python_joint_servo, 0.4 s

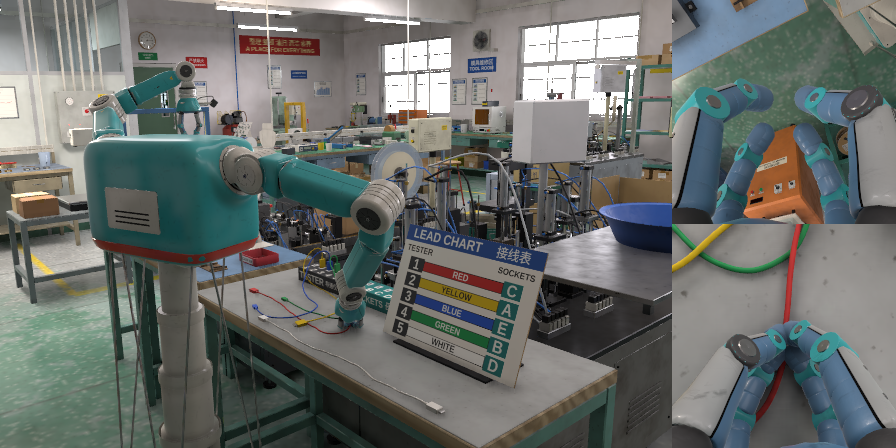R joints 5 83 -69 118 -44 -17 -125, 280 -368 12, 58 37 -73, -2 -88 -47, 0, tips 0 -3 125, 6 0 125, 0 7 120, -6 0 120. L joints 99 77 -62 91 -68 114 -48, 426 356 511, 0 -1 -100, 1 -100 1, 24, tips 0 19 123, 19 0 123, 0 -19 123, -19 0 123. Torso joints 542. Base. Camera -1057 -1192 628, 82 53 -21, 54 -84 -2
right.servo_j([0.083, 1.445, -1.202, 2.052, -0.776, -0.294, -2.181])
right.gripper.move(0.000)
right.move_thumb(0.000, -0.003, 0.125)
right.move_index(0.006, 0.000, 0.125)
right.move_middle(0.000, 0.007, 0.120)
right.move_ring(-0.006, 0.000, 0.120)
left.servo_j([1.728, 1.351, -1.089, 1.591, -1.185, 1.988, -0.833])
left.gripper.move(0.024)
left.move_thumb(0.000, 0.019, 0.123)
left.move_index(0.019, 0.000, 0.123)
left.move_middle(0.000, -0.019, 0.123)
left.move_ring(-0.019, 0.000, 0.123)
torso.move(0.542)
base.move(0.000, 0.000, 0.000)

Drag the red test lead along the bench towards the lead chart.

right.servo_j([-0.104, 1.462, -1.022, 2.023, -0.992, -0.191, -2.029])
right.move_thumb(0.000, 0.027, 0.098)
right.move_index(-0.033, 0.000, 0.084)
right.move_middle(0.000, -0.024, 0.092)
right.move_ring(0.024, 0.000, 0.094)
left.move_thumb(0.000, 0.018, 0.123)
